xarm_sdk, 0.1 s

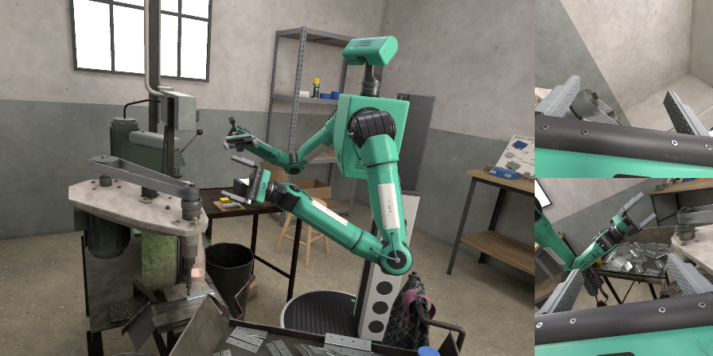R 533 -33 567, -31 95 -7, 94 29 -19, 110. L 504 364 550, 90 27 33, -10 -62 78, 110. Base. Camera 325 1344 836, 6 -96 -27, -99 -9 9
right.set_servo_cartesian([532.6, -32.6, 567.2, -110.4, -78.4, 38.1])
right.set_gripper_position(850)
left.set_servo_cartesian([504.0, 363.5, 550.3, 67.1, -32.3, 119.3])
left.set_gripper_position(850)
base.move(0.0, 0.0, 0.0)

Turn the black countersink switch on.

right.set_servo_cartesian([532.6, -32.6, 567.5, -110.5, -78.5, 38.2])
left.set_servo_cartesian([510.2, 317.1, 482.3, 84.3, -28.9, 110.0])
base.move(0.0, 0.1, 0.0)
